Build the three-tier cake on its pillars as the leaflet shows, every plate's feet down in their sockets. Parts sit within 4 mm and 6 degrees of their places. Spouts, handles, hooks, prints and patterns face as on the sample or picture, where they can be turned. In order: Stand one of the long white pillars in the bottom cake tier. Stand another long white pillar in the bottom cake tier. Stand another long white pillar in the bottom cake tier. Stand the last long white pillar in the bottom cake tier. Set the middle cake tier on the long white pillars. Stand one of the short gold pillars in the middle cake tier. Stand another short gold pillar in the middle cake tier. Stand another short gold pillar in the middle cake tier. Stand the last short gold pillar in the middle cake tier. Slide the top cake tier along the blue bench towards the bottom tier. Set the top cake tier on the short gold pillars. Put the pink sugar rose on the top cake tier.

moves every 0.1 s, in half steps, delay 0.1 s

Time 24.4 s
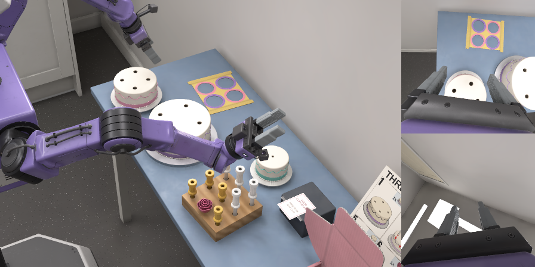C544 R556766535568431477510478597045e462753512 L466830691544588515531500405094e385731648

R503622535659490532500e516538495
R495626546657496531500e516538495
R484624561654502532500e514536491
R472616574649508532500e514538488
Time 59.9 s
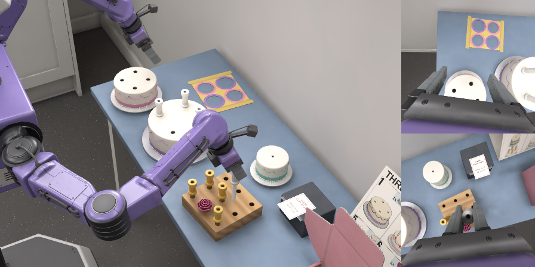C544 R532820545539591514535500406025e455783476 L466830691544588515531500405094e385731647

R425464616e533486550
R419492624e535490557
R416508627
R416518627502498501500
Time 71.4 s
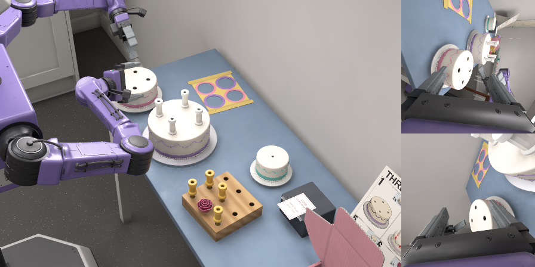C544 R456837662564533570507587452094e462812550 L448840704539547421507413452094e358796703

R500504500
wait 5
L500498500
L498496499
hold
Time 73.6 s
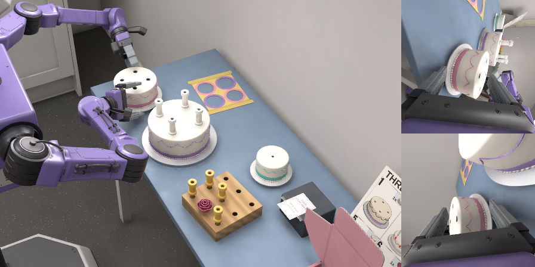C544 R455858662564535569508586449094e457821551 L448858701539546421507412452094e361804701

R498512506 L500512493
R498506509 L500506490
R498502513 L501502488
R498502516 L503500490
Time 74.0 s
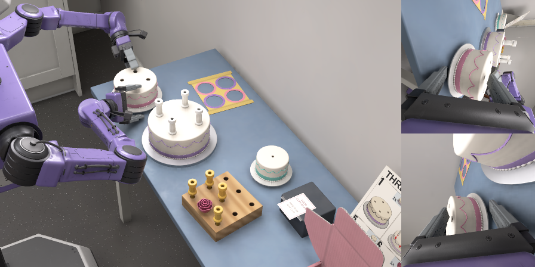C544 R455860663564535569508586449094e456822552 L448861700540547421507413452094e361805701

R500498517 L503496490497500500500
R501496516 L504490488496500499500
R500494513 L504488485
R499492512 L505486484
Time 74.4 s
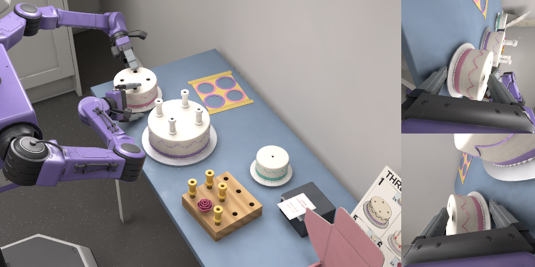C544 R454860665564536568508585448094e455822554 L448861699540547421507413452094e360804701

R498486509510500500500 L505488484498500499500
R499478504514498501500 L504494485502500501500
R499474502519498502500 L502496487504500501500
R498472499519498502500 L502496487507502500500
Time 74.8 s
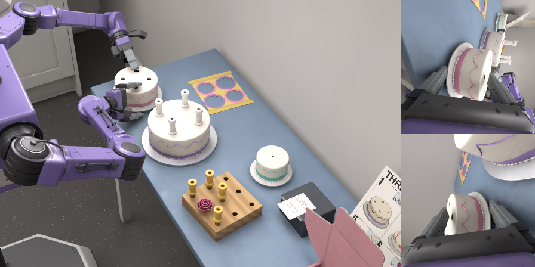C544 R455860665564535568507586449094e455822554 L448860698540548422508413451094e359803702

R496474502 L504494485
R496480505 L504492485
R496482509 L504490485
R496482512 L504488485
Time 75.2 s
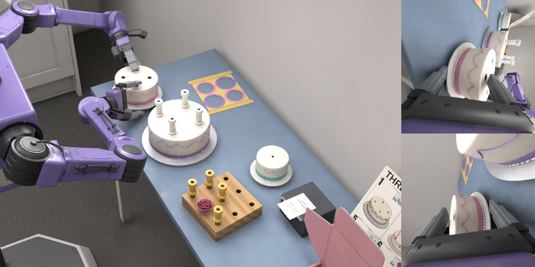C544 R455858665564532570506589454094e456822552 L448860698539552424508416447094e358802702

R496480509504498498500 L502480487494500498500
R497480508501498498500 L501474488491500498500
R497480508498498499500 L502468491488500499500
R497482508498498499500 L502466494487502498500
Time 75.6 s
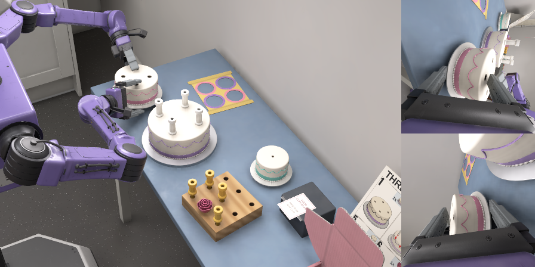C544 R455856665564533570506588453094e456822553 L448859698539551424508415447094e357802702

hold
R495486506501498498500
hold
L503490490
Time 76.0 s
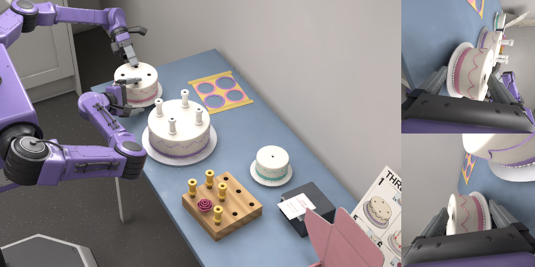C544 R455855666564534569506587450094e456821554 L448856698539548422508413451094e357802702

hold
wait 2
R495480504507498500500 L503482490494500498500
R495466504 L502468491492502497500
R493440502509498502500e508488496 L504440491
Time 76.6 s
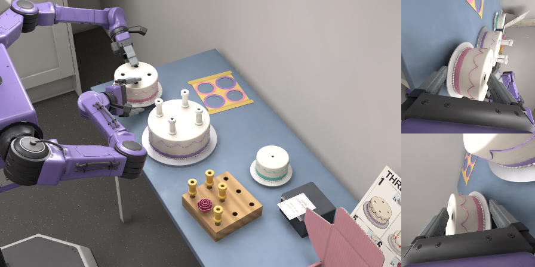C544 R455855666564535568507586450094e456820554 L448855698539548422508413451094e357801702

R492414501509498504500e514478495 L507414490491506496500
R495388496509500504500 L514388485492508494500
R498370489510500507500 L520372480492510494500
R507364478510500507500 L530366467492510494500
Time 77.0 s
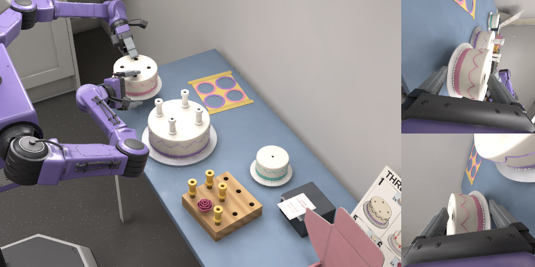C544 R454845665564535569504587452094e458817553 L449845698538546420506412453094e357798703

R515366464510498507500 L539366455492508494500
R528376446510498507500 L551378436492508494500
R541388433508496509500 L563390420493508492500
R552408419507494508500 L572410404
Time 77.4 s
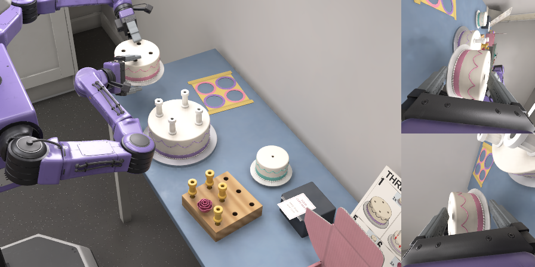C544 R456826660562536569500588453094e463809549 L454826694536543417502411455094e359793703

R562428409506494509500 L581428393495506494500
R569448399507492508500 L587448382495502494500
R574462393507490508500 L590462378496502492500
R576476390507488508500 L590476375496500492500
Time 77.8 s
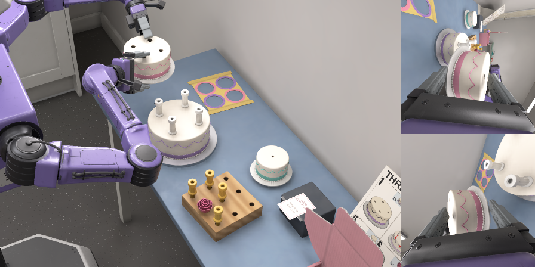C544 R465815646558539571496589454094e469805532 L466815680535541416498411455094e367790701

R577482388507488508500 L591484373
R576488390506490509500 L587488375495500494500
R574490396505490506500 L585490378495500494500
R566492407505490506500 L575494391
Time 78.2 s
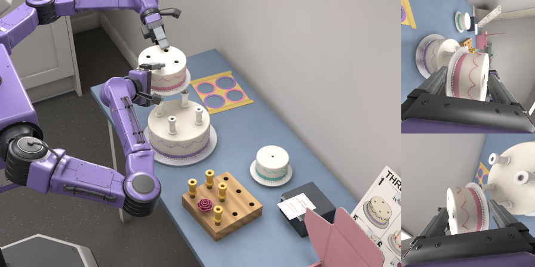C544 R477813628552542575493589455094e468806507 L481813662536540416495411455094e377790696

R555498421506490505500 L564500406496500495500
R538512443506490505500 L545516431496498495500
R524528465505492504500 L528530453
R511534486503494502500 L513534472495498496500
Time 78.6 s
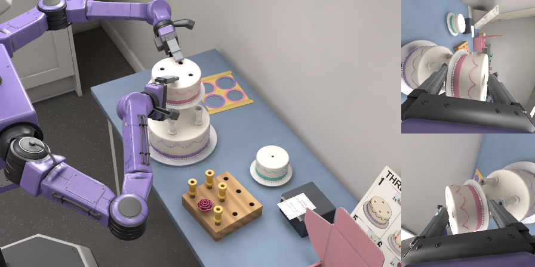C544 R487814615546543578492589455094e462803489 L492814647538539416493411456094e387792690

R502528497503494500500 L504528485
R499516502503496500500 L500516490
L497504490
hold
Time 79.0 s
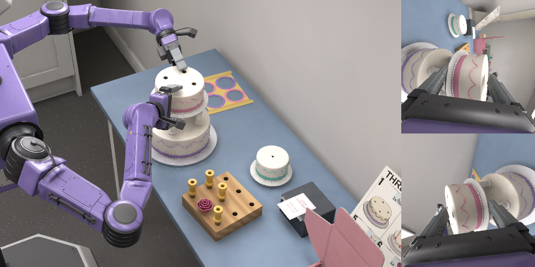C544 R489820612543544579492589455094e460804485 L494820645540538416492410456094e388795689

hold
R498492503
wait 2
R496492499504500498500 L497494488
R495494496504502498500 L496498485
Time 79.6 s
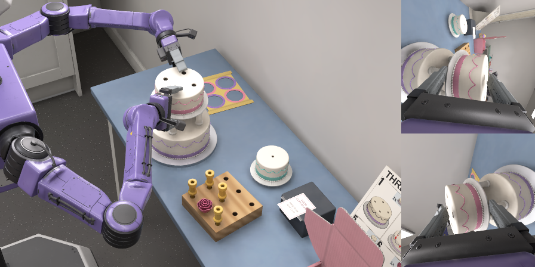C544 R489820612543544579491589455094e460804485 L494820645540538416492410456094e388795689

R494498495 L496502482
R494500495 L496504485497504500500
R494502498 L497504488
R496500502504500498500 L497504490
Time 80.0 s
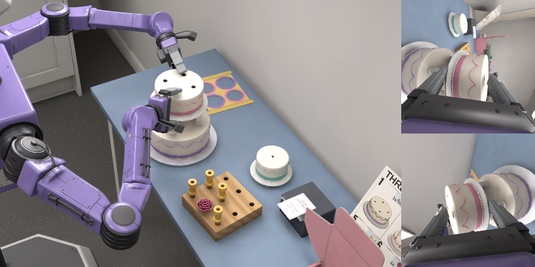C544 R488821611544544578491589455094e459805484 L494822643539538416492410456094e388796689

R498498503
hold
hold
L497492490
hold
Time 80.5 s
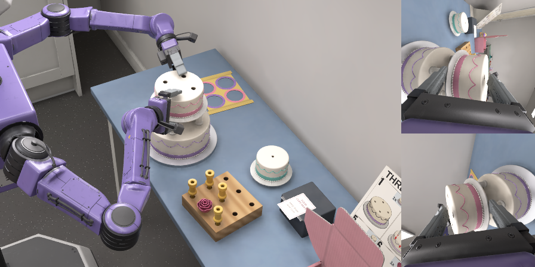C544 R488822611544544578491589456094e459805484 L494823643538538416492410456094e389796689

hold
R497494500 L498496493
R496496499 L498498496
R497500498 L500502497
R496504495 L500504500
R498506493 L499504502
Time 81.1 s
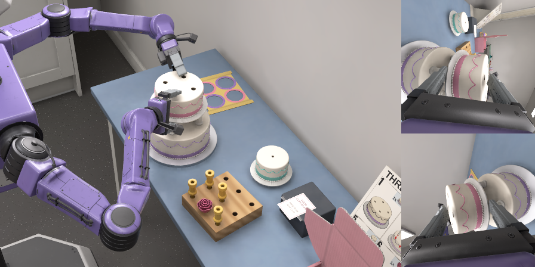C544 R488823611544543579491589456094e459805484 L494824643538537415492410457094e389797689

R496506492 L499504504
R496500489 L501500508
R495502486 L502500514
R496500482 L504500518
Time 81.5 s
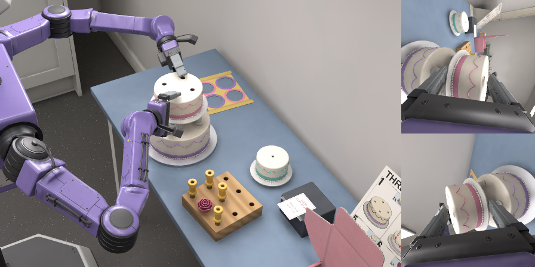C544 R487824610544542579492590457094e458806483 L494824643538537415491410457094e389797688

R497500480 L503500520
R496498479 L503498520
R496498482 L502498517
R497498488 L503498512
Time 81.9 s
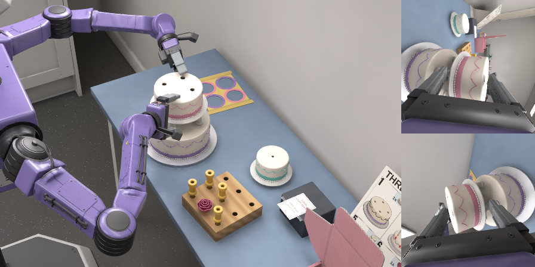C544 R487824607544542579492590457094e456804480 L494824646538537415492410458094e390797688

hold
hold
hold
hold
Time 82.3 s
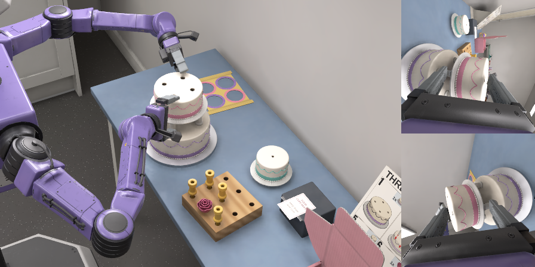C544 R486824605544542579492590457094e455804478 L495824648538537415492410457094e390797687

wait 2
R494492488 L492494514
R487484478 L487484528
R481464466 L481462538
R479450464498500499460 L476442535503500500500
R493450467492496497460 L459436521514498501500
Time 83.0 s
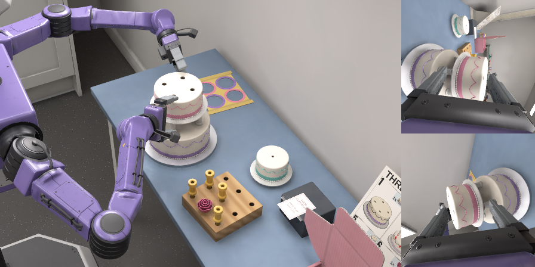C544 R485821603544542579492590457094e453802475 L493822651538537415492410457094e389796688

R506464472484490495469 L438440503527498501500
R522492471473486492500 L416450489539498502500
R533516467466482489500 L400460482546498502500
R538532463461478488500 L393466482549498505500
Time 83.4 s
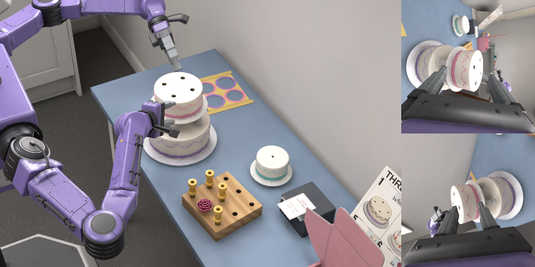C544 R485815598542547578495587451046e451796472 L485813653539546420492415447094e380789695

R542538461460476487500 L390468482552496504500
R540540460460476487500 L390468482554496505500
R541540459460476487500 L390468482554496505500
R541540459458476486500e509502512 L389468481554498505500
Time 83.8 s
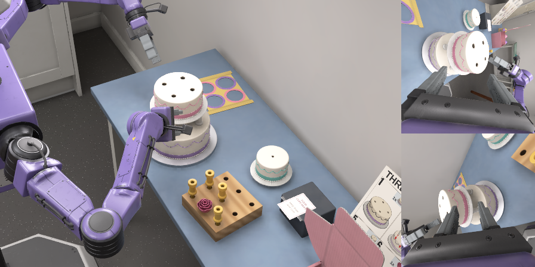C544 R491821592537560571508574433046e451794471 L468807650540567437495433426094e364778701

R543540457458476486500 L389468484554498505500
R543540457457476487500 L389466484554498505500
R544538458457478487500 L390466487554496505500
R544538458458478486500 L390464487554496505500
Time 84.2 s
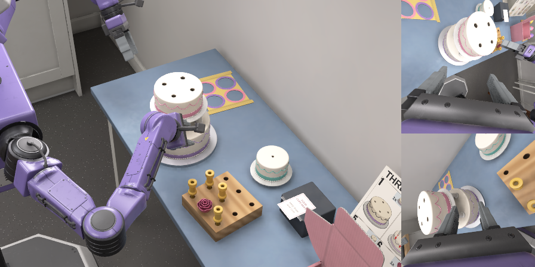C544 R498827585533572561522556421046e452794473 L451802648539583459498457410094e353770702

R544538458458478486500 L391464485552496507500
R545538457458476486500 L398466488548496506500
R544538455458476486500 L410470490544498505500
R545536457458476486500 L430476492532498504500
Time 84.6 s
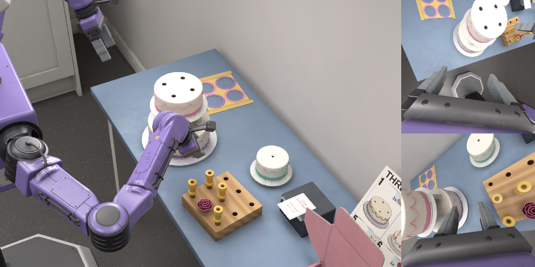C544 R505833578532582547536535414046e455794476 L434796645538591485500483401094e345763700

R543536457458478486500 L452484494522498504500
R541532463461480488500 L474490498513500502500
R535528467466482489500 L488496499
R529520475476488492500
